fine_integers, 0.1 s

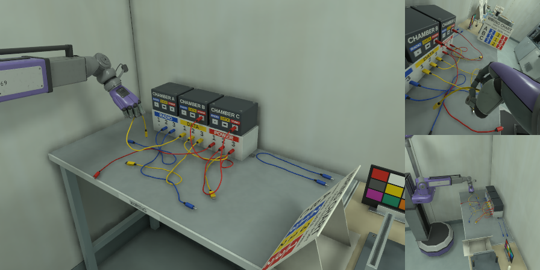R 682 113 926, 25 6 -97, 4 -100 -5, 0, tips 18 39 103, 20 54 103, 7 33 70, -8 29 64, -17 31 57. Base. Camera 71 -849 1423, 62 63 -46, 70 -71 -2
68170,11300,92615,-30605,-459,-3886,0,1832,3934,10317,2019,5379,10300,672,3266,6988,-756,2896,6426,-1702,3104,5668,0,0,0

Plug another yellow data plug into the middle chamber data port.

67152,11568,90916,-30576,-474,-3886,0,1851,4692,9952,2127,4577,9735,670,3259,7055,-774,2912,6350,-1625,3104,5786,3,1,1
